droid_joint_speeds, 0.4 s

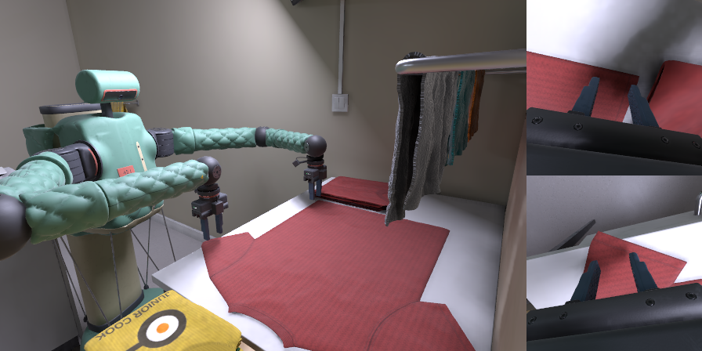R joints 94 47 -95 129 91 -87 98, 586 -125 843, 0 0 -100, 28 96 0, 44. L joints 85 51 -83 97 87 -93 30, 821 301 844, 0 0 -100, 29 96 0, 44. Torso joints 508. Base. Camera 1086 -846 1285, -38 88 -29, 92 39 -4

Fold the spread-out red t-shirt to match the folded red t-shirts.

[-0.06, 0.00, -0.03, 0.00, -0.07, 0.03, 0.00, 0.60, -0.05, 0.00, -0.01, 0.00, -0.04, 0.05, -0.01, 0.60, 0.000, 0.000, 0.000, 0.000]
